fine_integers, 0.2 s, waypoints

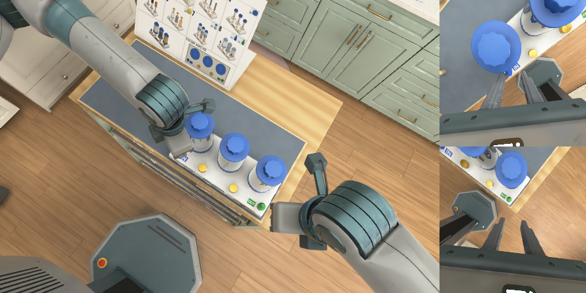R 455 -277 225, 1 0 -100, 49 -87 0, 40. L 480 40 132, 0 0 -100, -50 -86 0, 40. Base. Camera 350 -139 785, 28 13 -95, 55 -83 5
45521,-27702,22458,-30371,-8025,-156,3954,47971,4027,13214,-30281,8200,-31,3960,0,0,0

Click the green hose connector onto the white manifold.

44781,-28794,25700,-30402,-8021,7,3954,47975,4052,13215,-30287,8201,-41,3960,2,2,-4
